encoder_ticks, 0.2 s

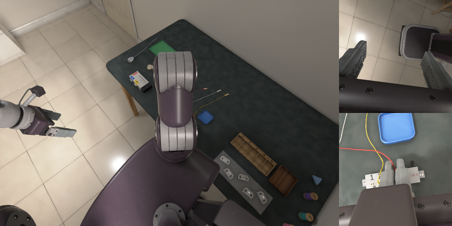R joints 50 41 84 91 35 -71 29, 83 -407 32, -14 -68 -72, -98 20 0, 7. L joints -17 33 -7 111 30 46 83, 422 -6 312, -9 -35 -93, -100 6 7, 94. Torso joints 790. Camera -21 -54 865, 27 -36 -90, -80 -60 0
2621,2511,3009,3081,2444,1241,2378,7,1857,2421,1969,3307,2387,2577,2989,94,790

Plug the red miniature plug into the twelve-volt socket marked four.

2607,2503,3010,3093,2445,1253,2389,0,1857,2421,1969,3307,2387,2577,2988,94,790
